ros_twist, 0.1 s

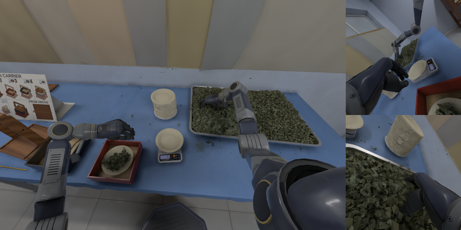R 630 -371 805, 5 -5 -100, 68 73 0, 94, tips 15 -8 124, 21 102 125, 4 102 125, -13 102 121, -27 98 105. L 454 112 901, 15 -49 -86, 1 87 -50, 4, tips 15 -37 125, 23 -56 126, 6 -56 125, -10 -40 66, -22 -39 60. Base. Head -12 47. Camera 112 -17 1382, 67 -14 -73, -21 -98 0

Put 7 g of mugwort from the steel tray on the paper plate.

right_twist: {linear: {x: -0.004, y: -0.011, z: 0.000}, angular: {x: -0.07, y: 0.10, z: 0.00}}
right_gripper: {position: 0.084}
right_thumb: {thumb_x: 0.000, thumb_y: 0.010, thumb_z: 0.000}
right_index: {index_x: 0.000, index_y: -0.020, index_z: 0.000}
right_middle: {middle_x: 0.000, middle_y: -0.010, middle_z: 0.000}
right_ring: {ring_x: 0.000, ring_y: -0.020, ring_z: 0.000}
right_little: {little_x: 0.000, little_y: -0.020, little_z: 0.010}
left_twist: {linear: {x: 0.000, y: 0.000, z: 0.000}, angular: {x: 0.00, y: 0.00, z: 0.00}}
left_gripper: {position: 0.004}
left_thumb: {thumb_x: 0.000, thumb_y: 0.000, thumb_z: 0.000}
left_index: {index_x: 0.000, index_y: 0.000, index_z: 0.000}
left_middle: {middle_x: 0.000, middle_y: 0.000, middle_z: 0.000}
left_ring: {ring_x: 0.000, ring_y: 0.000, ring_z: 0.000}
left_little: {little_x: 0.000, little_y: 0.000, little_z: 0.000}
cmd_vel: {linear: {x: 0.000, y: 0.000}, angular: {z: 0.00}}
head: {pan: 0.00, tilt: 0.00}
